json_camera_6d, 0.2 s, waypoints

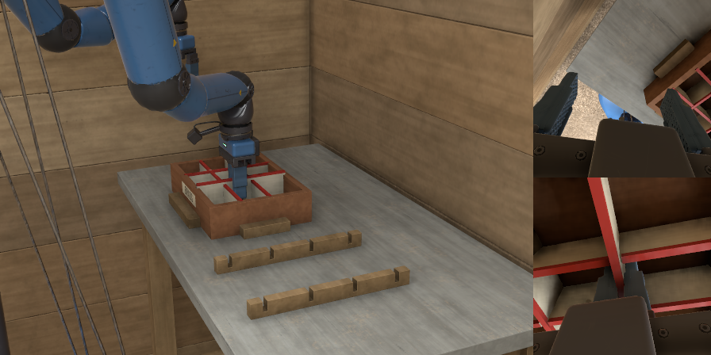R -61 30 1558, 2 94 34, 38 31 -87, 10. L -216 -219 1753, 2 94 34, 79 19 -59, 94. Base. Camera 601, -2 -94 -34
{"right": {"position": [-0.061, 0.030, 1.558], "rotation": [0.926, -0.146, 0.349, 0.378, 0.309, -0.873], "gripper": 0.010}, "left": {"position": [-0.216, -0.219, 1.753], "rotation": [0.618, -0.279, 0.735, 0.786, 0.195, -0.586], "gripper": 0.094}, "base": [0.000, 0.000, 0.000]}

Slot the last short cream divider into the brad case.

{"right": {"position": [-0.061, 0.038, 1.561], "rotation": [0.926, -0.147, 0.349, 0.378, 0.310, -0.873], "gripper": 0.000}, "left": {"position": [-0.216, -0.219, 1.753], "rotation": [0.618, -0.279, 0.735, 0.786, 0.195, -0.586], "gripper": 0.094}, "base": [0.000, 0.000, 0.000]}
